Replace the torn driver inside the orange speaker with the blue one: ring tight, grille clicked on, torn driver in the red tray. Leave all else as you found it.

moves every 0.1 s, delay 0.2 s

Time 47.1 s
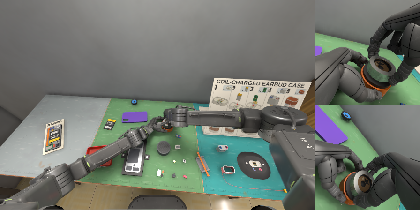C551 R514645342500600499485501599049t512507604i520569605m505569606r492534555l482532550e588580297 L510654341586550508509501400056t513494604i520424606m506427605r491464547l482465542e418616267

R500500499501497500500t501502500i500499500m500499499
R500500499500489500500t501509500i499498500m500497499r500500499
R500500498500476500500t501516499i499496499m500495498r500500497l500500498e511487499
R500499499500458500500t501517498i499493499m500493498
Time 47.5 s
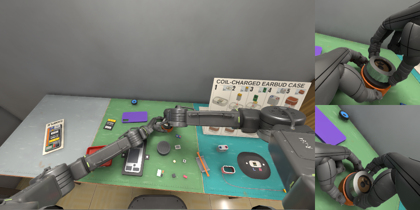C551 R514645342500600500483500599048t512506604i520567605m505567605r492534555l482532550e588580297 L510654341586550508509501400056t513494604i520424606m506427605r491464547l482465542e418616267

R500500499500445500500l501500498
R500499499500443500500t500516498i500491499m500491498r500500498l501501498e507460509
R500499499500449501500r500500498
R501499499500455501500r500500498l500500498
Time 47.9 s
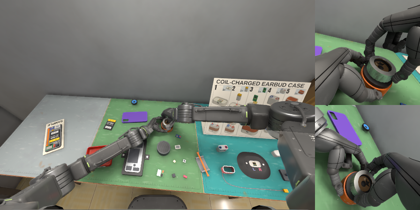C551 R513646342501600499437502577045t512509604i520567605m505567605r492534552l483533547e592572298 L510654341586550508509501400056t513494604i520424606m506427605r491464547l482465542e418616267

R501499501501459501500e485471515
R501498502501461500500t502515499r500500498l500500498
R501498502501462500500
R500499501500461501500
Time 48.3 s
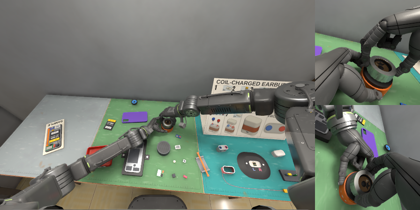C551 R514645342501600500408501539045t513509604i521567605m505567605r492533550l482533545e589561302 L510654341586550508509501400056t513494604i520425606m506427605r491464547l482465542e419616267

R500499500499452501500t498516498m500492499r500501498l500501499
R500499499499441501500
R500499498499432501500e457524512
R500499498499427502500t496515498r500501499l500501499
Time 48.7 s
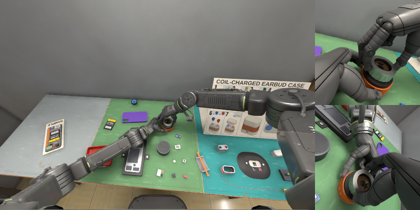C551 R514645342502600500400502492045t515509605i521567605m506567605r492534548l482534544e586570302 L510654341586550508509501400056t514494604i520424606m506427605r491464547l482465542e419616267

R500499498499441502500e447506517
R500499499499463501500
hold
hold
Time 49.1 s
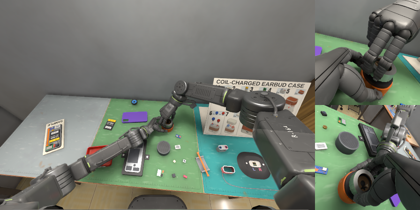C551 R514645342499600501427500432045t513510604i521568605m506567606r492535547l482535543e572573306 L510654341586550508509501400056t514494604i520424606m506427605r491464547l482465542e419616267

Rt496514498r499501499
hold
R500499499t498509499i499494500m500494499r500501500
Rt500502500i500498500m500498500r501500500
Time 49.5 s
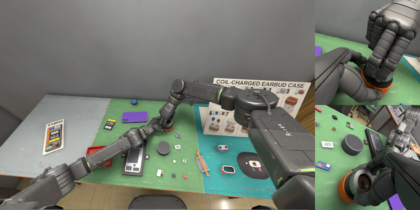C551 R513645342499600500430500429045t512510604i521568605m506568606r491536547l482535543e570573307 L510654341586550508509500400056t514494604i520424606m506427605r491464547l482465542e419616267

R500500499500501499500t501499500i500501500m500501500r501499501
Rt501498500i500501500m500501500r500499500
R501499499500506499500t500498500i500502500m500502500
R501499498499518500500t499497500i500502500m500502500
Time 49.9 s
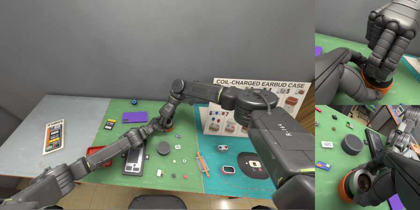C551 R513645342500600501430500429049t514508604i522570605m506570606r492535547l482535543e570573307 L510654341586550508509501400056t513494604i520424606m506427605r491464547l482465542e419616267

R501499498500533500500t499495500i499505500m500506500r500500502l500500501
R501499498500550500500t499496500i498505500m500504500r500500503l501498502e543493487
R501499498500562500500i499503500m500503499r500499503l500498504
R501498498500567500500t499500500i499500500r500499505l500499503e540476489
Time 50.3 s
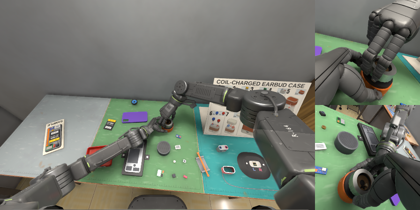C551 R514645342501600501412501452057t513504604i521575605m506574606r492535549l482535544e578573304 L510654341586550508509501400056t513494604i520424606m506427605r491464547l482465542e419616267

R499498498500566501500l500500502e525460497
R499498498501556502500l500501503e504448507
R499498497501543503500r500500502e489449512
R499497496499533503500r500500502l500500501
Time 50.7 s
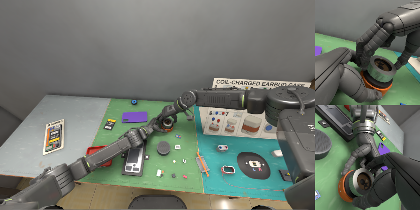C551 R514645342503600500401503514058t512504604i520575605m506575605r492534553l482533547e586566302 L510654341586550508509501400056t513494604i520424606m506427605r491464547l482465542e418616267

R498498495499529503500l501499502
R499498497499528502500
R500499499500535501500l500500501
R501499501501549500500
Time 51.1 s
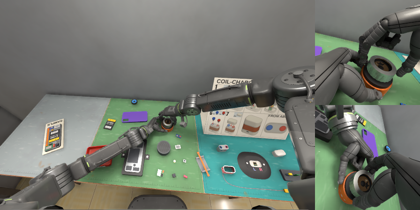C551 R514644341501600499415501553058t512504604i520575605m506575605r492534555l482533550e588557303 L510653341586550508509501400056t513494604i520424606m506427605r491464547l482465542e418616267

R501499502501560500500e502551486
R501498503502563500500
R501497502503554500500t500505500i500495500m500495500l501499500
R500498501502537500500
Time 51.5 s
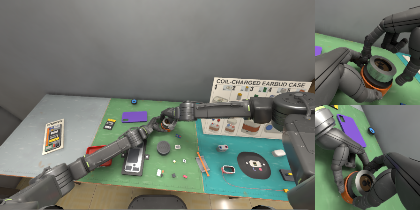C551 R514645341500600498457502590058t512504604i520575605m506575605r492534555l482533550e590572298 L510654341586550508509501400056t513494604i520424606m506427605r491464547l482465542e418616267

R499499499501520500500m500495500
Rt501500500i500495500m500495500
Ri500495500m500495500
Ri500495500m500495500 Lt504457487
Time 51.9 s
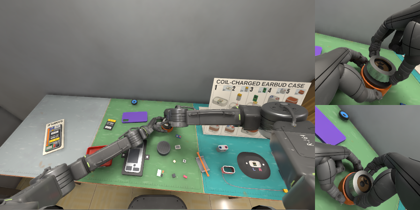C551 R514645342500600499488501599050t511507604i520569605m506569605r492534555l483532550e587578298 L510654341586550508509501400056t513494604i520424606m506427605r491464547l482465542e418616267

R500500499500497500500t501503500i500499500m499500500
R500500499500490500500t501509500i500498500m500498500r500500499l500501499e504492501
R500500499500476500500t501515499i500495499m500495499r500500497l500500498
R500500499500457500500t501516498i499493499m500493498
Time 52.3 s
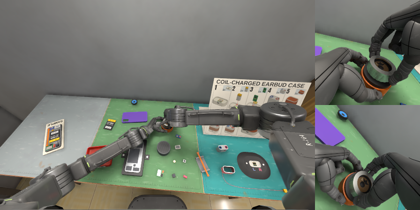C551 R514645342500600499485501599048t512507604i520568606m505568605r492534555l483533550e587577298 L510654341586550508509501400056t513494604i520424606m506427605r491464547l482465542e418616267

R500500499500444500500t500516498i499491499m500491498l500500498e515467502
R500499499500442500500r500500498l501500498
R500499498500446501500r500500498
R500499498500452501500r500500498l500500498
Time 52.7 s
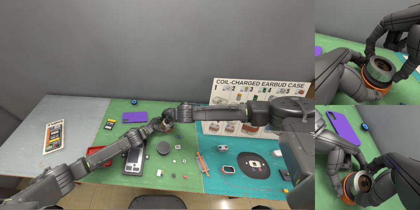C551 R513645341501600499438502578045t512509604i520567605m505567605r492534552l482533547e591569299 L510654341586550508509501400056t513494604i520425606m506427605r491464547l482465542e418616267

R502499501501461501500
R502498503502468501500t504515499r500500498l500500498
R501498504502473500500e500510499
R501499501501473500500e510530492
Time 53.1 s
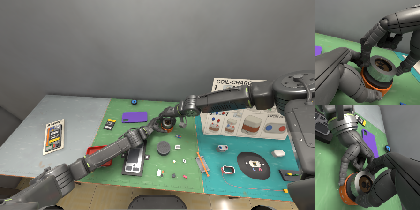C551 R514645341501600499409501541045t511509604i520567605m505567605r492533550l482533545e585554305 L510654341586550508509501400056t513494604i520425606m506427605r491464547l482465542e419616267

R501499499500473501500t498516498r499501498l500501499
R500500499499463500500
R500500499499449500500e483535501
R500500499499436500500t496516498r500501499l500501499
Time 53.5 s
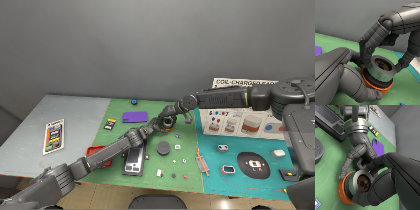C551 R514645342501600500401501512045t515509604i520567605m505567605r492534548l482534544e587563303 L510654341586550508509501400056t514494604i520425606m506427605r491464547l482465542e418616267

R500499499499428501500
R500498499499437502500e449514514
R500496499499455501500t495515498r500501499l500501500
R500495498499474500500
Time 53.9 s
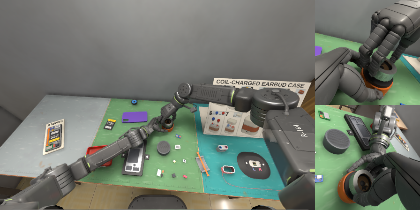C551 R514645342501600501412501452045t514509604i520568605m505567605r492535547l482534543e580570305 L510654341586550508509501400056t515494604i520425606m506427605r491464547l482465542e419616267

hold
hold
Rt501515498
hold
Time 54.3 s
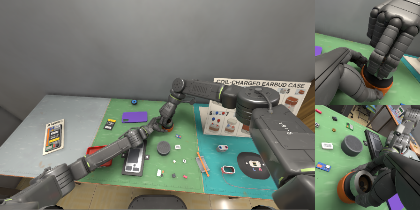C551 R514644342500600500431500428045t510509604i520567605m506568605r492536547l482535543e570571307 L510654341586550508509501400056t515494604i520425606m506427605r491464547l482465542e418616267

hold
Lt500468494i498518499m500515498
R501498498 Lt500490500i499505500m500504500
R501493498 Lt500501500i500499500m500499500
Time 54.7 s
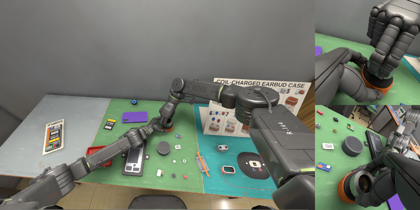C551 R514644342500600500431500427045t510509604i520567605m506568605r492536547l482535543e570571307 L510654341586550508509501400056t514494604i520425606m506427605r491464547l482465542e418616267

R502488498 Lt501501500i500499500m500499500
R506485495 Lt501501500i500498501m500498500
R512486492t502515499 Lt501501500i500498501m500498500
R520488487 Lt500505499i500494500m500494500r500500501l500500501
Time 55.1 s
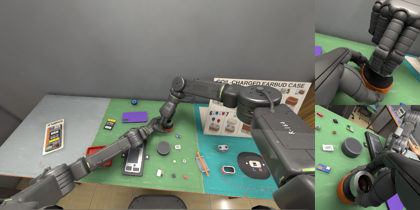C551 R514641341501600500431501427045t510509604i520567605m505567605r492536547l482535543e572570307 L510654341586550508509501400061t514497604i520422606m506425605r491464547l482465542e419616267

R526490484 Lt499511499i500491498m499490500r500502503l500501503
R530491482 Lt499514499m499487500r500502506l501502505
R530492481t502516498e532491488 L500498499t499510499i500495498r500501503l500501503
R528493483e528491489 L495493498500500501500t499504499r500500502l501501504
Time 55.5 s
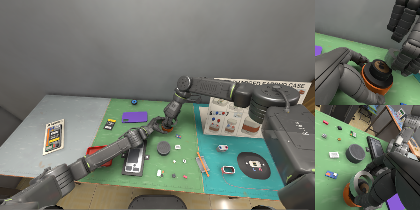C551 R521638337500600501431501427046t511508604i520566605m505567605r492536547l482535543e581567305 L510654341586550508509500400080t514507604i520414605m505415606r491465550l482466545e418616267

R524495485 L491487498499499503500r500500502l500501503
R516497490 L489479498498497507500i500497499r500500503e484488508
R508498494 L491474497498495512500r500500502e486486512
L495473497497493517500r500500502l501500501
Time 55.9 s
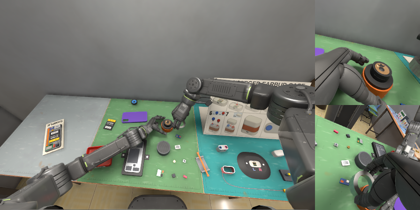C551 R529636332500600501431501427046t511508604i520566605m505567605r492536547l482535543e589564301 L508651341585552508510500400080t513511603i520414605m505410606r491466553l482467549e415615268

L498475497497492519500
L502476497496492520500t500500501
L503477497496493519500
L503480497496493518500
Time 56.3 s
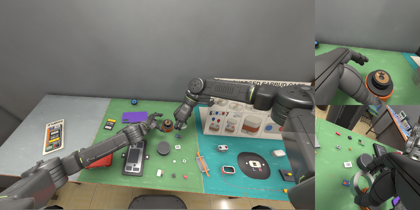C551 R530636332500600500431500427046t511508604i520566605m505567605r492536547l482535543e590564301 L507644340572568513518499402080t513511603i520412605m505410606r491466555l482467550e414611272

L503483497497494515500
L502488497498496510500
L501493498499498506500
hold
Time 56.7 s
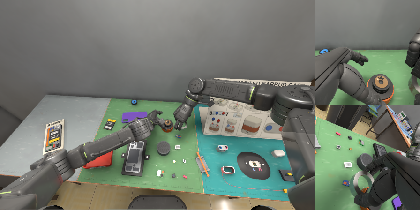C551 R530636332500600500431500427046t511508604i520566605m505567605r492536547l482535543e590564301 L507638339559580515525500403080t513511603i520412605m505410606r491466555l482467550e418610277

hold
hold
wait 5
Rt503516498
hold
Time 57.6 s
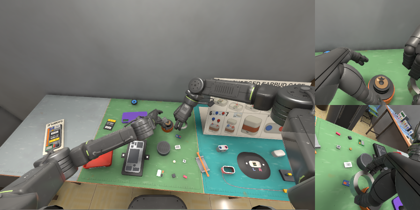C551 R530636332500600500431500427046t511508604i520566605m505567605r492536547l482535543e590564301 L507638339557581515526500403080t513511603i520412605m505410606r491466555l482467550e419610278

Lm500501500
Li498499499m499511500
Li495499499m499535491
Rt500516498 Li494498499m499548471
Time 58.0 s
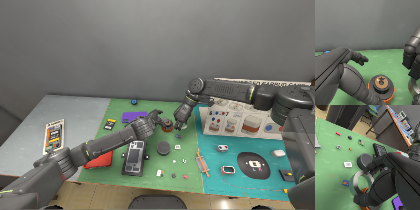C551 R530636332500600500431500427046t513508604i520567605m505567605r492536547l482535543e590564301 L507638339557581515526500403080t513511603i520412605m505411606r491466555l482467550e419610278

Li495497499m501540460
Lm501520467
hold
Lm500501494
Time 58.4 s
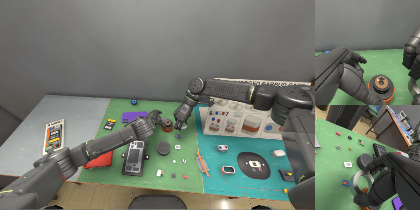C551 R530636332500600500431500427045t512508604i520566605m505567605r492536547l482535543e590564301 L507638339557581515526500403061t513511603i514411604m505462569r491466555l482467550e419610278

hold
hold
L504507501t500493501i500507501m500500499
L509513503t500489501i500512501
L513518504t500491501i500509501
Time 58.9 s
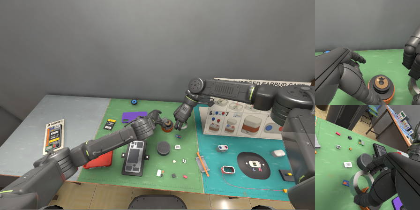C551 R530636332500600500431500427045t512508604i520566605m505567605r492536547l482535543e590564301 L507638339557581515526500403061t513511603i513411604m505463563r491466555l482467550e419610278

L514518503t500494500i500507500e514505502
L512517502t499497500i499502500e513504502
Rt500516498 L510514502t500494501i500507501m500500499e511503502
L506509501t500497500i500503500m501500500e508502501
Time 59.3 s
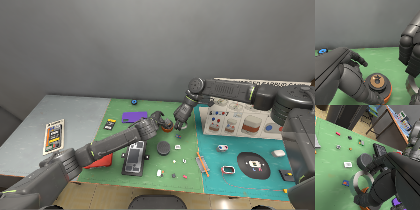C551 R530636332500600500431500427045t512508604i520566605m505567605r492536547l482535543e590564301 L511643341557581515526500403044t513500604i513423605m505463562r491466555l482467550e424612278

Lt500492500i500508500e505501500
L501502500t500490500i500511500m500500501
Lt500490500i500512500
Lt500491500i500511500
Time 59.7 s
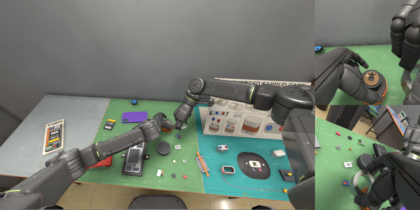C551 R530636332500600500431500427045t511508604i520566605m505567605r492536547l482535543e590564301 L513646341557581515526500403035t513494605i513429605m506463562r491466555l482467550e426613278

Lt500491500i500505500
Lt500499499i500504499m500500499
Lt501494499i501509498m500500498r500500499l500500499
Lt501489497i502515496m500500497r500500498l500500498
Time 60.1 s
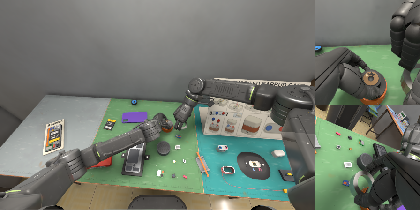C551 R530636332500600500431500427045t511508604i520566605m505567605r492536547l482535543e590564301 L513647341557581515526500403023t512487605i513438606m505463563r491466555l482467550e426613278

Lt501486498l501500498
L500496499t501484497i501515496m500500497r500500498l501500498
L500490499i501515497r500500498l501500498
L498485498m500500497r500500498
L494483496501499500500r500500498l500500498
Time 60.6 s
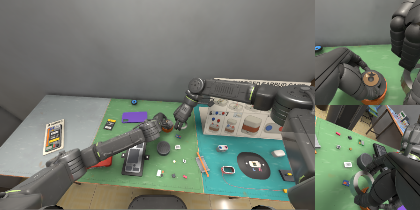C551 R530636332500600500431500427045t511508604i520566605m505567605r492536547l482535543e590564301 L513646341557581515526500403023t513487604i513440605m505463559r491466553l483467548e426612278

L484486491500498500500
L472492484500497500500m500500498r500500498l500500498e474497489
L458496477500496500500e462496481
L447499472500495500500e453493473
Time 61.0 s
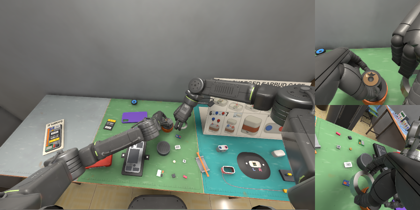C551 R530636332500600500431500427045t511508604i520566605m505567605r492536547l482535543e590564301 L510642340557581516527500404022t513487604i512440605m505463557r491466551l482467546e422612277

L441501468500494500500m500500498r500499498l500499499e448490467
L438501467500493500500e447485463
L437501466500493500500e447480461
L437501466500493500500m500499499r500499499l500499499e448474460
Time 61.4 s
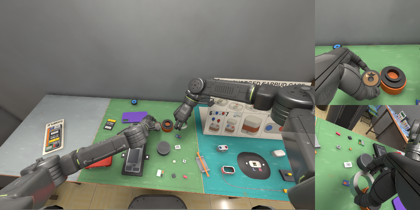C551 R530636332500600500431500427045t511508604i520566605m505567605r492536547l482535543e590564301 L494641332555581519532500405023t513487604i512440605m505463554r492465549l482467544e406609268

L437501466500494501500
L437501466500494501500
L437501466499494501500
L437501466499493501500
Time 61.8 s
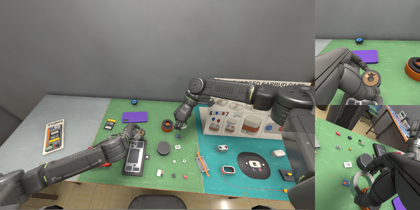C551 R530636332500600500431500427045t511508604i520566605m505567605r492536547l482535543e590564301 L474642322554581523539500408023t513487604i512440605m505462553r492464548l482466543e390600255

L437501466500493500500
L437501466500493500500
L438501467500494501500
L441500468500494501500
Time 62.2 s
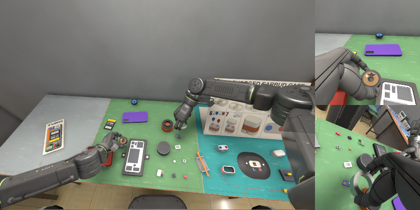C551 R530636332500600500431500427045t511508604i520566605m505567605r492536547l482535543e590565301 L456642313552581526545500411023t513487604i512440605m505462553r492464548l482466543e380588246

L449500472500495501500
L460500477500496500500
L473500484499497500500
L485500491
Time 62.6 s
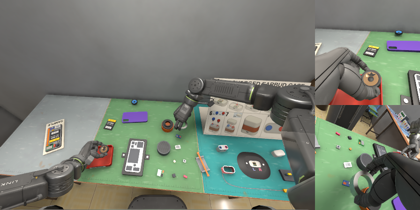C551 R530636332501600500431500427045t511508604i520566605m505567605r492536547l482535543e590565301 L437643304550582530551501414023t513487604i512440605m505462553r492464548l482466543e372568240

hold
Lt500485498r500499499
hold
hold
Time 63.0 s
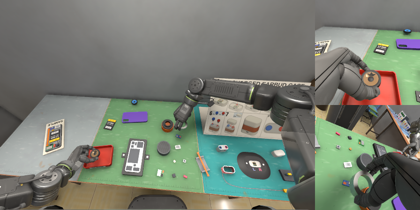C551 R530636332501600500431500427045t511508604i520566605m505567605r492536547l482535543e590565301 L430643300549582531553500415023t513487604i512440605m505462553r492464548l482466543e370560240

L504507503500501501500
L506515506
L507523506500502501500
L505527504
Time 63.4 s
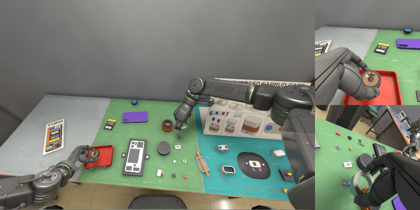C551 R530636332501600500431500427045t511508604i520566605m505567605r492536547l482535543e590565301 L430644301549582530553500415023t512487604i512440605m505462553r492464547l482466543e371562240

L503524501
L501519500
L501511499
L500506499
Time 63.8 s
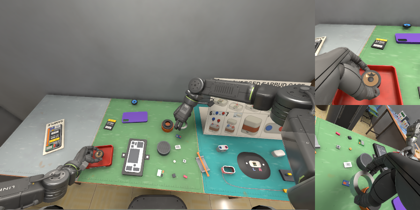C551 R530636332501600500431500427045t511508604i520566605m505567605r492536547l482535543e590564301 L432652302549582529552500414023t512487604i512440605m505462553r492464547l482466543e372571239

Le501502503
hold
hold
hold
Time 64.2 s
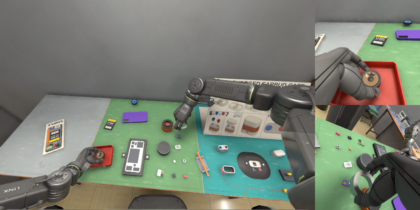C551 R530636332501600500431500427045t511508604i520566605m505567605r492536547l482535543e590565301 L431654302549582529552500414023t512487604i512440605m505462553r492464547l482466543e372572239

hold
L501500499
Lt500492499i501508498
Lt500501500i500501500
Li500499500
Lt500502500i500498500
Lt500502500i500498500
Lt500503500i500497500
